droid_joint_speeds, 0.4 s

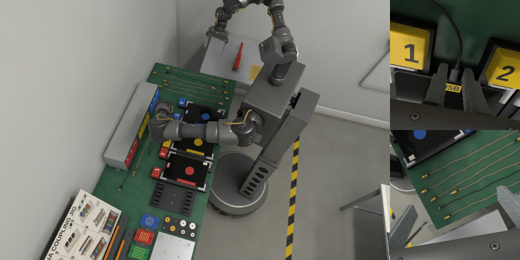R joints 124 52 -119 113 -62 28 -116, 481 -294 363, 0 34 -94, 100 0 0, 110. L joints 77 25 -112 89 -64 -1 -11, 467 202 40, -16 -4 -99, 26 -97 0, 21. Torso joints 837. Base. Camera 10 875 1475, 22 -46 -86, -87 -50 5

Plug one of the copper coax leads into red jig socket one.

[0.00, 0.00, 0.00, 0.00, 0.00, 0.00, 0.00, 0.00, 0.15, 0.04, 0.14, 0.10, -0.15, 0.10, 0.30, 0.45, 0.000, 0.000, 0.000, 0.000]
